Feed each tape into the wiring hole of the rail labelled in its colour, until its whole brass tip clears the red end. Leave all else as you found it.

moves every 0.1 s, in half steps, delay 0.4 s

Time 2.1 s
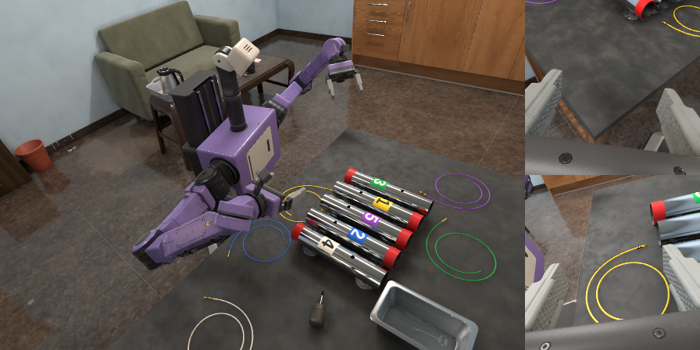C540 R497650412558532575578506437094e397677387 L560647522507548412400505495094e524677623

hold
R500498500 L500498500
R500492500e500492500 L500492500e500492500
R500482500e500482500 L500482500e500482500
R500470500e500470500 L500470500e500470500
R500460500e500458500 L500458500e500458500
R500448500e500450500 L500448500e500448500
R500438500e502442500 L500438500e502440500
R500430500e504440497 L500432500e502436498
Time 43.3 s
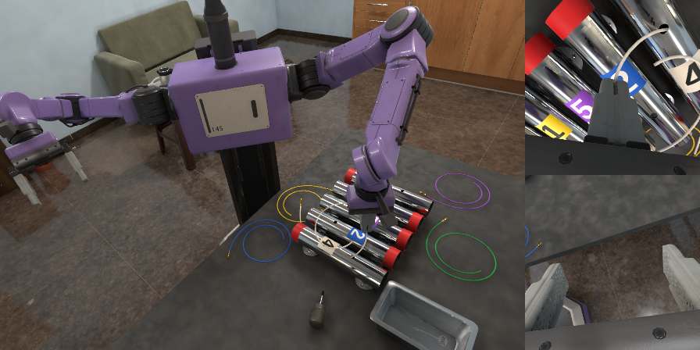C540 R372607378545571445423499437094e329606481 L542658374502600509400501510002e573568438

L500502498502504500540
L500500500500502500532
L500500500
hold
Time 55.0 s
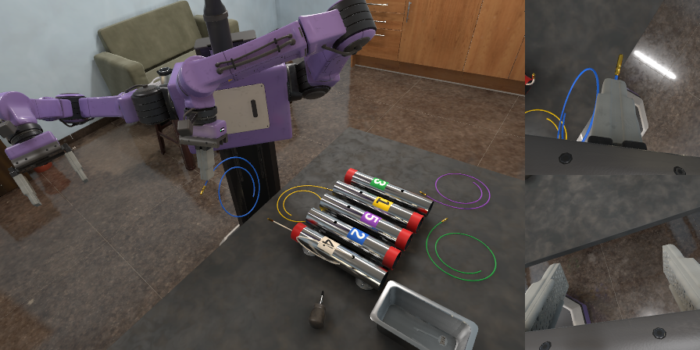C540 R372607378545570445423500437094e329606481 L452616388489595471406500535000e538555426

hold
B500500503
B500500515
B500500534
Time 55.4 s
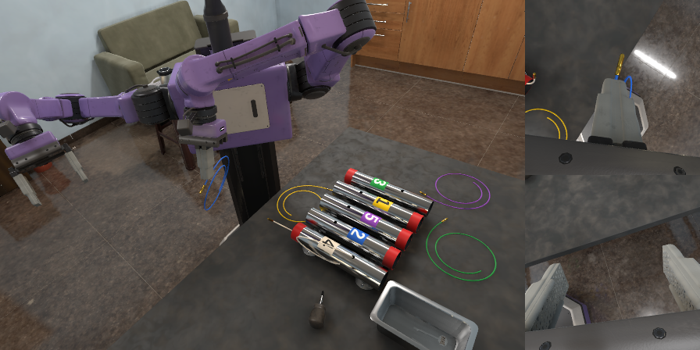C540 R372607378545571445423500437094e329606481 L452615387490595471406500534000e538554426

R504500497 L504500499 B500500552
B500500563
B500500565
R504500499 L502500502 B500500559
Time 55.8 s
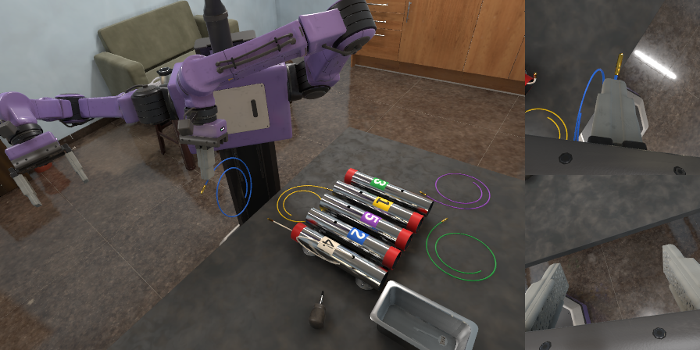C540 R372608378545570445423500436094e329606480 L452615387490595471406500534000e539554427

B500500545
R498500502 B500500526
R496500503
R494500503 L496500501
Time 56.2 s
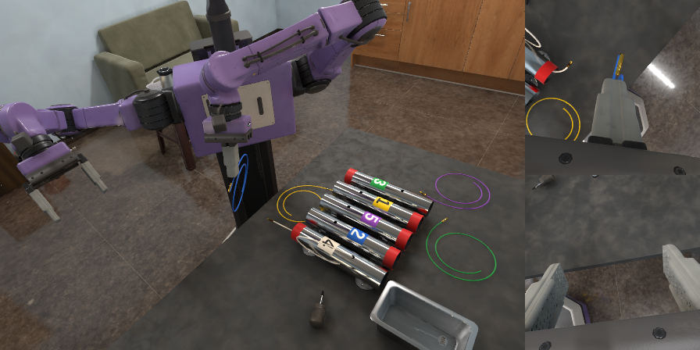C540 R392608364553571453435500424094e333606459 L470615387495595469402500518000e548555440

hold
hold
hold
hold
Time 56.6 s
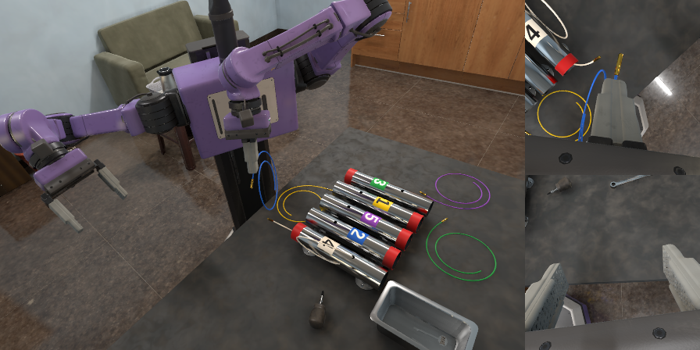C540 R404608359557571458441500419094e336606447 L479615389497595469400500509000e552555448

hold
hold
hold
L512502500502502500500
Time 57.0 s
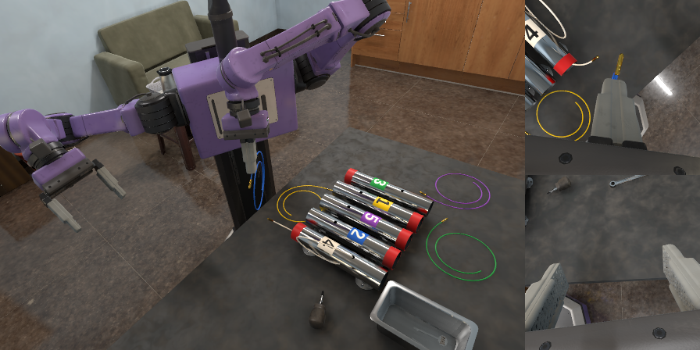C540 R403608359557571458441500419094e336606448 L478615389497595469400500510000e552555448

L528502499506506499500
L556506496512512498500
L582508493520518498500
L610512490526524495500
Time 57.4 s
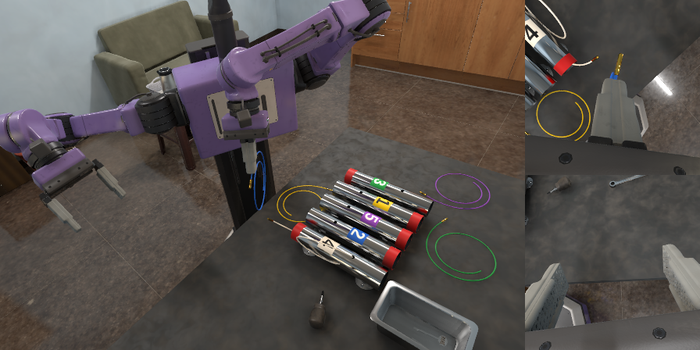C540 R403608359557570458441500419094e336606448 L478615389497595469400500510000e552554448

L630512488531530494500
L644514488533532492500
L650514488533534490500
L650516488533534490500
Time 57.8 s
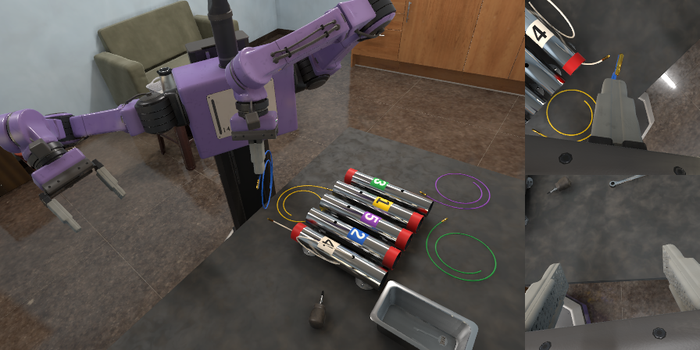C540 R403608359557570458441500419094e336606448 L484616388497596474401501515000e556556449

L648518489532532488500
L634526487528528489500
L612538489524522487500
L581558489517516491500
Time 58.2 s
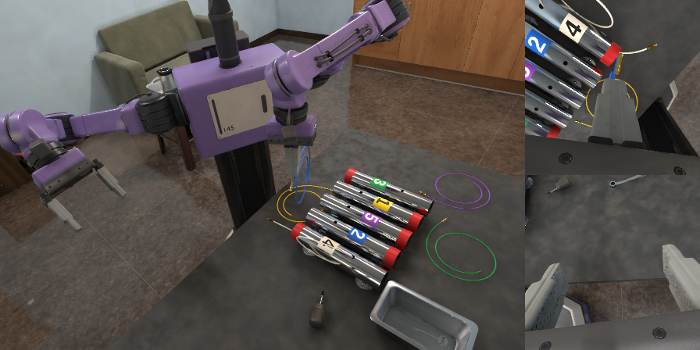C540 R403608359557570458441500419094e336606448 L505618386497599490405500530000e565560452

L553574492511508492500
L528586495505498495500
L512590500504490497500
L499588506502478500500
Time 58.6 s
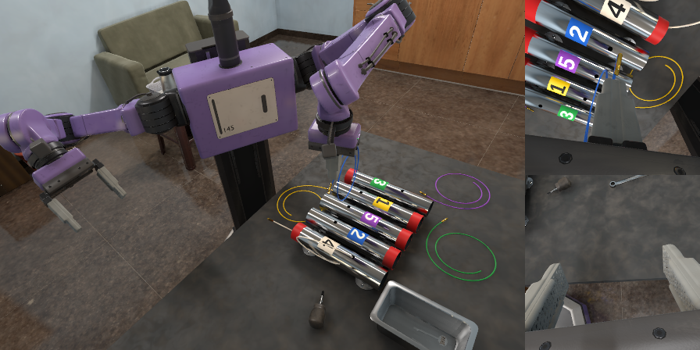C540 R403608359557570458441500419094e336606448 L526622384502600506411499545000e568562453

L492582514500468500500
L486572521500458500500
L483562528498450500500
L479552530500446500500
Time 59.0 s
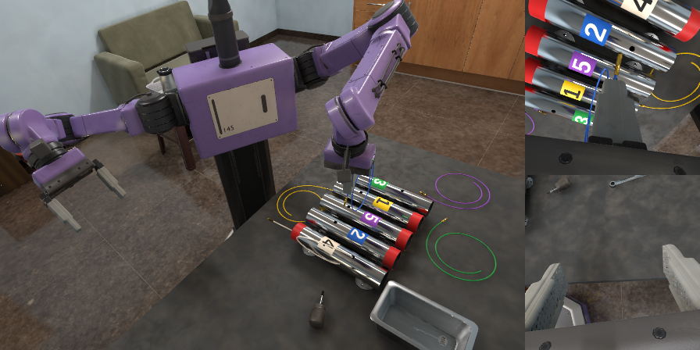C540 R403608359557571458441500419094e336606448 L533634383506599511411500547000e569567450

L477544531500444500500
L475538529500446500500
L473532527500448500500
L474524525500452500500
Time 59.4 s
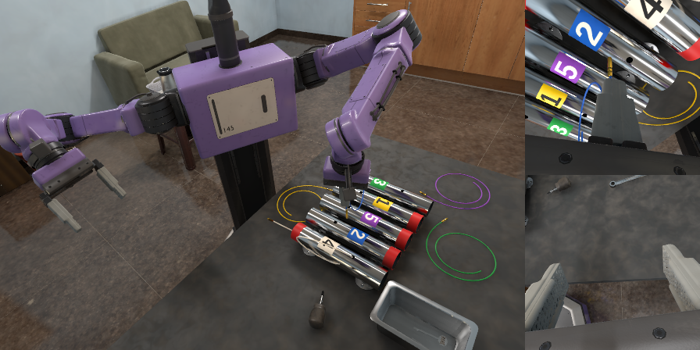C540 R403608359557571458441500419094e336606448 L531645385504599512405500532000e572572449

L477520520500458500500
L483514517500468500500
L488510510500478500500
hold
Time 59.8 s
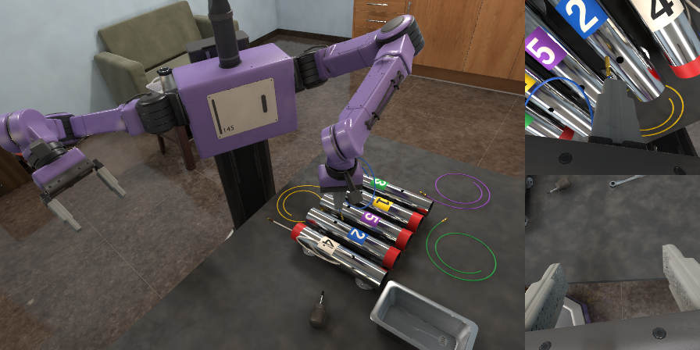C540 R403608359557571458441500419094e336606448 L527652390500599512400500500000e574575449

L496502503500494500500
hold
hold
hold
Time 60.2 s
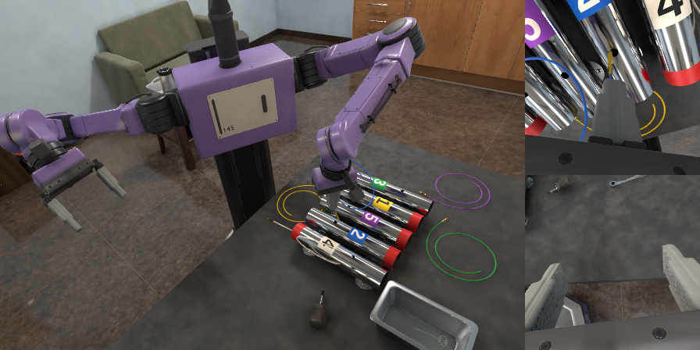C540 R403608359557571458441500419094e336606448 L524655393498599512402500480000e576576450

L498504498
L494508499
L494510499
L496506499
hold
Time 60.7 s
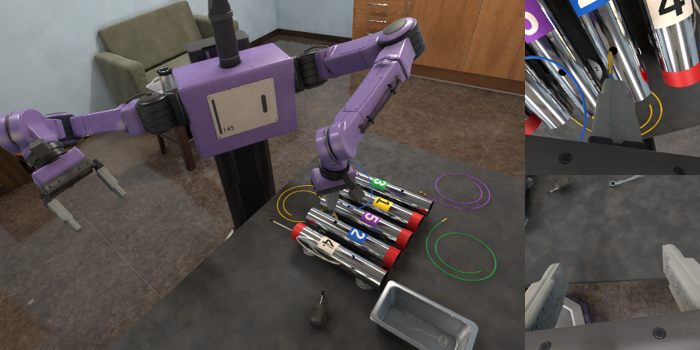C540 R403608359557571458441500419094e336606448 L524655393497599512403500478000e576576450

hold
hold
L498504502
L498510502
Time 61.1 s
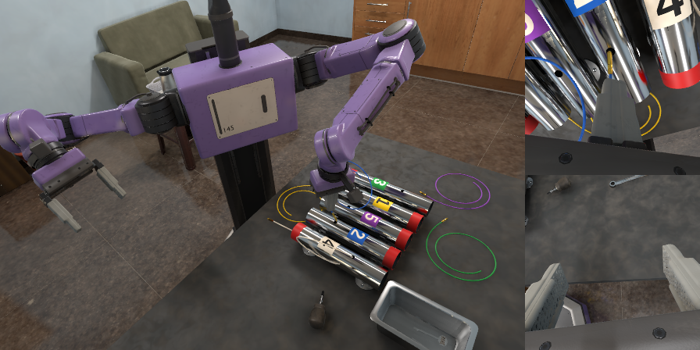C540 R403608359557571458441500419094e336606448 L523657393497599512403500478000e575577449

L497516505
L497520507
L499520504
L502520498
L506520489498500500500
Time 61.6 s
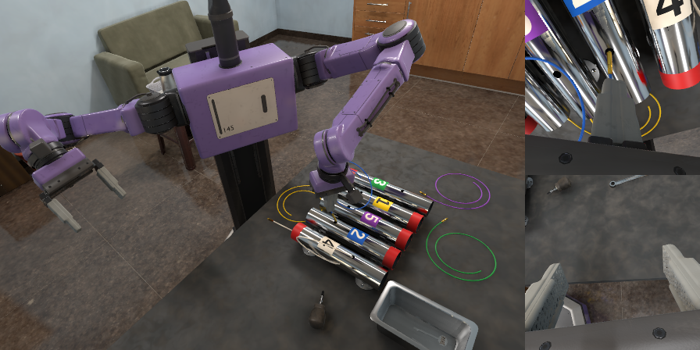C540 R403608359557571458441500419094e336606448 L523657393497599512403500478000e575577449

L510518480496498499500
L515520471487496496500
L518522466479494496500
L518520466475494495500
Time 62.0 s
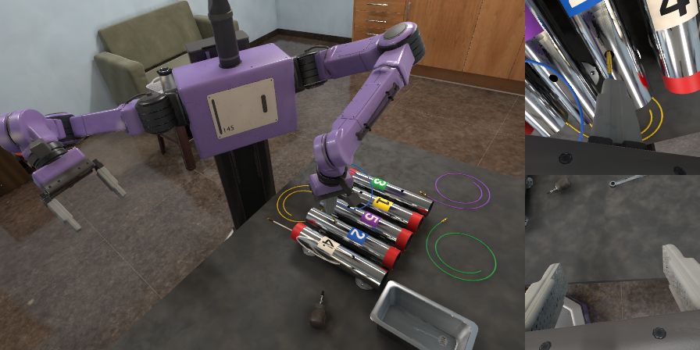C540 R403608359557571458441500419094e336606448 L523660394497599512403500478000e575578448

L517516470477496494500
L511510482
L506506489491498498500
hold
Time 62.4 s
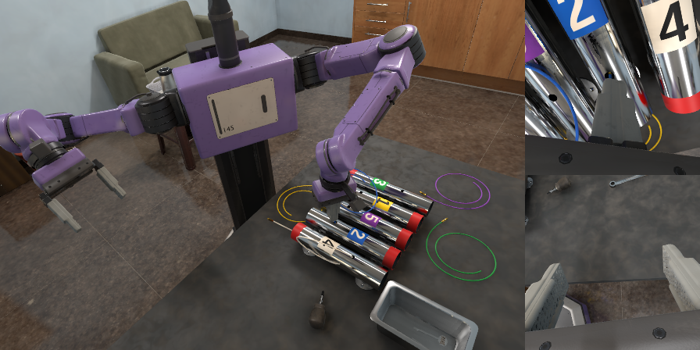C540 R403608359557571458441500419094e336606448 L525664389499600506403500476000e575580447

hold
hold
hold
hold
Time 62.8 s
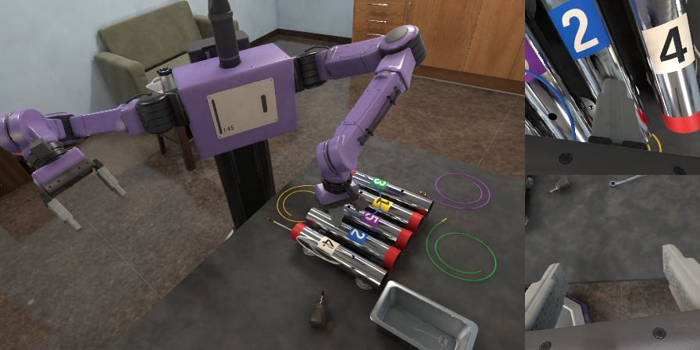C540 R403608359557570458441500419094e336606448 L527665386501600497403500474000e576580448

hold
hold
hold
L500500502500500500526
hold
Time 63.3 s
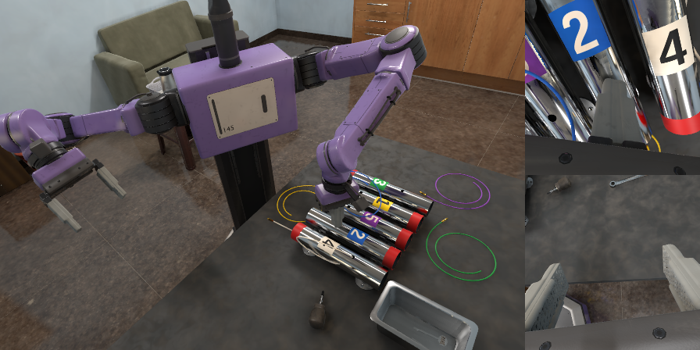C540 R403608359557571458441500419094e336606448 L527665386501600497403500474000e577580448

hold
hold
L500498500
L501490496
